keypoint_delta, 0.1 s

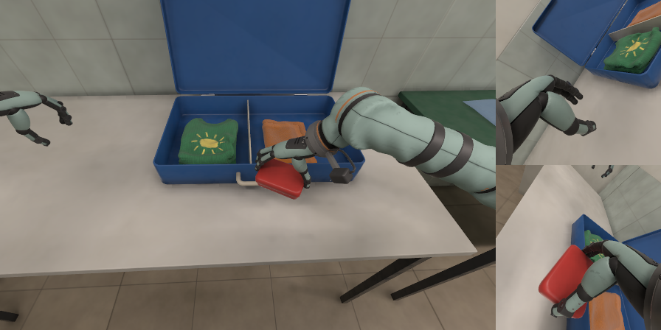R 79 368 297, 0 100 0, -90 0 44, 81, tips 13 -15 101, 18 96 100, 4 96 102. L -391 290 349, 2 98 17, -29 17 -94, 44, tips 12 -11 104, 18 -67 105, 3 -68 105. Base. Head -3 36. Camera 509, 1 75 67, 100 -1 0

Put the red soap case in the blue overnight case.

R521495515495501489507501511t499512503i499491503m500496501 L500500500499501496501499504t500500500i500500500m500500500 B500500500
